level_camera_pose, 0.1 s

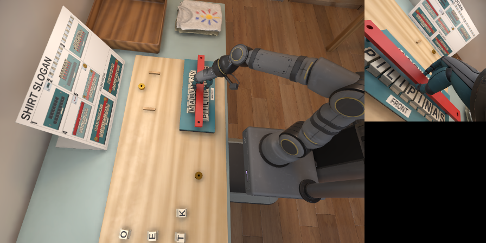R 117 665 418, -1 100 1, -100 -1 5, 15, tips 13 20 104, 12 58 105, 5 37 57. Base. Camera 739, 6 93 37, 100 -7 0
R529666355499600501400499505015t500500500i500500500m500500500 B500500500

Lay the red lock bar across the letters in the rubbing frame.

R529668355499600501400499505000t500505499i501495499
